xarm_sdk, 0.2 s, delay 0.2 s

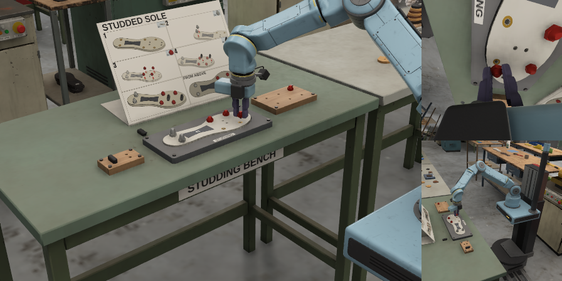R 653 87 932, 0 -1 -100, 92 39 0, 15. Base. Camera -480 1065 1608, 71 -54 -45, -62 -79 -3
arm.set_servo_cartesian([653.0, 86.5, 931.9, -179.8, 0.3, 113.0])
arm.set_gripper_position(183)
base.move(0.0, 0.0, 0.0)

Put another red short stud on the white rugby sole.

arm.set_servo_cartesian([653.5, 87.0, 922.5, -179.8, 0.3, 113.0])
arm.set_gripper_position(0)
base.move(0.0, 0.1, 0.0)
